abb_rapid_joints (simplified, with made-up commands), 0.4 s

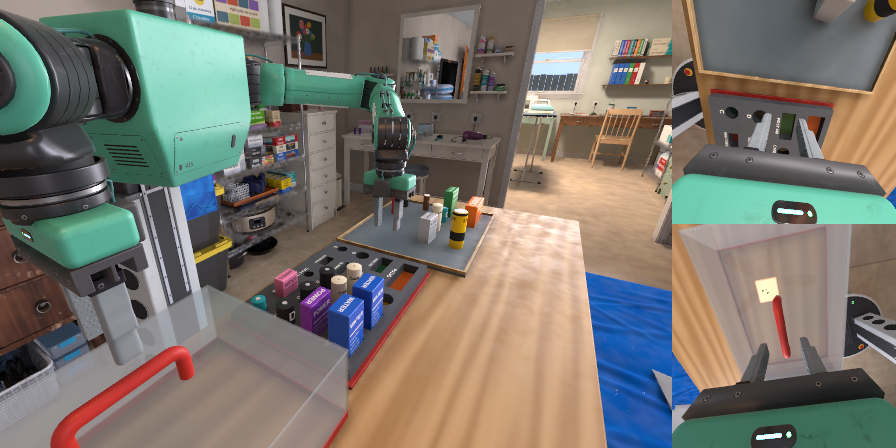R joints 86 97 -87 131 -90 88 -42, 364 -461 409, 0 1 -100, -97 25 0, 46. L joints 85 34 -100 109 81 -79 -31, 520 108 306, 0 0 -100, 95 -31 0, 38. Torso joints 663. Camera 627 -613 608, -29 87 -39, 95 31 -1
T_ROB_R: MoveAbsJ [85.5,97.0,-86.7,130.7,-90.3,88.3,-41.9], v10, fine, tool0;
T_ROB_R: g_MoveTo 46.0;
T_ROB_L: MoveAbsJ [84.8,33.9,-100.2,109.2,81.0,-79.1,-31.3], v10, fine, tool0;
T_ROB_L: g_MoveTo 37.7;
Set_torso [663.2];

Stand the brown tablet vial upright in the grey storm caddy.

T_ROB_R: MoveAbsJ [85.6,97.0,-86.6,130.6,-90.2,88.5,-42.0], v10, fine, tool0;
T_ROB_L: MoveAbsJ [86.0,46.2,-101.1,109.6,82.1,-77.9,-44.5], v300, fine, tool0;
T_ROB_L: g_MoveTo 37.2;
Set_torso [662.1];
